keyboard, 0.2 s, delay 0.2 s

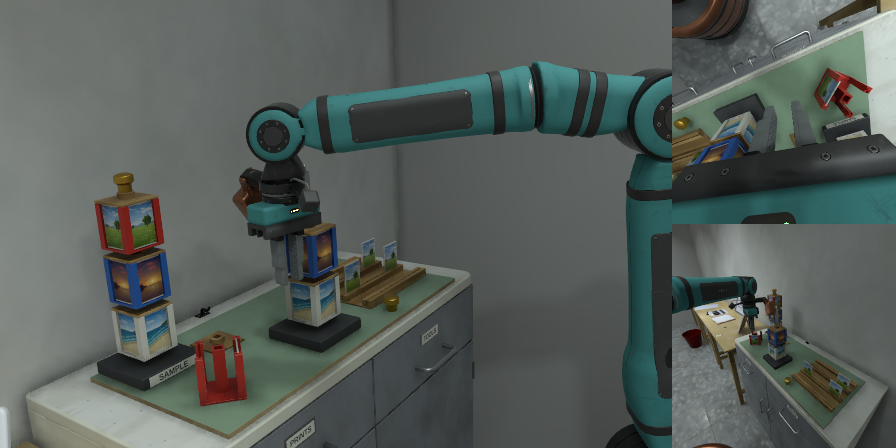R -93 335 967, 0 100 0, -71 0 -70, 20. Camera 520, -1 26 97, 100 6 0

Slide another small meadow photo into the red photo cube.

> d46 f5 w20 q17
